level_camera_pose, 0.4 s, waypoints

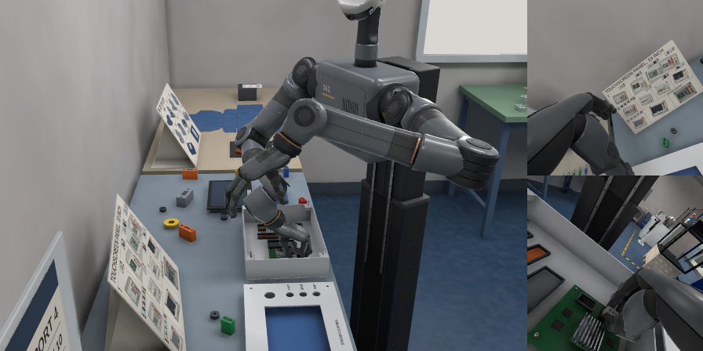R 99 889 1398, 3 100 0, 100 -3 5, 10, tips 17 33 123, 25 59 125, 6 59 125, -14 42 56. L -12 543 1071, 1 100 1, 97 -1 25, 96, tips 17 13 122, 29 -106 123, 6 -107 125, -18 -107 121. Base. Camera 928, 0 41 91, 100 -1 0
R525722599503600500600497505010t500500500i500500500m500500500r500500500 L497636518501600501597499525096t500500500i500500500m500500500r500500500 B500500500

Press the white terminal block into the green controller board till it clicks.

R525714600503600500600497505019t500497500i501506500m500505500r500499505
